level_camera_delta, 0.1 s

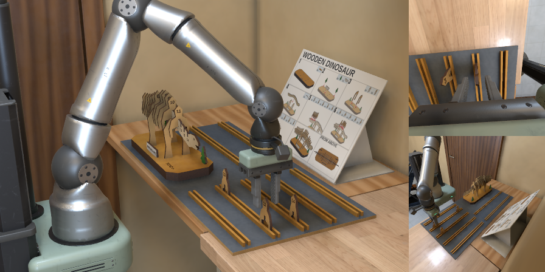R 117 666 1387, 0 100 -1, -91 0 -41, 34. Base. Camera 750, -1 34 94, 100 3 0

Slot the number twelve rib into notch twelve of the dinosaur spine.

R500500500500500500484 B500500500
